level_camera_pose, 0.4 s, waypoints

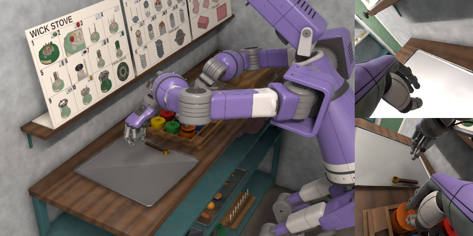R 43 849 1415, 0 100 0, -96 0 -29, 6, tips 15 32 124, 25 53 126, 6 54 125, -10 43 56. L -138 846 1290, 0 100 1, 81 0 58, 18, tips 15 -31 125, 24 -63 125, 6 -63 125, -10 -40 66. Base. Camera 924, 0 51 86, 100 -1 0
R511712604500600500404500471006t500500500i500500500m500500500r500500500 L466711573500600501581500558018t500500500i500500500m500500500r500500500 B500500500

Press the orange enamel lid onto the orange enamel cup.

R510718604500600500404500471000t502517494i497491497m499492496r500499501 L466711573500600501581500558017r500501500
